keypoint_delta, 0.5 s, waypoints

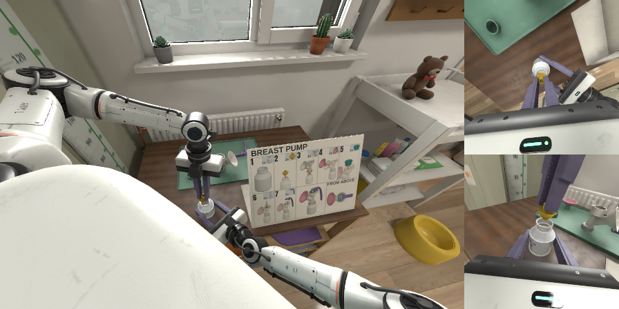R -104 596 299, -65 36 67, 72 0 70, 59. L -99 502 292, -4 99 -17, 98 0 -20, 15. Base. Head 38 46. Camera 627, 0 72 70, 100 0 0

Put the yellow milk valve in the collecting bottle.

R500501500507500506493500493 L500522500495500501505500499 B500500500
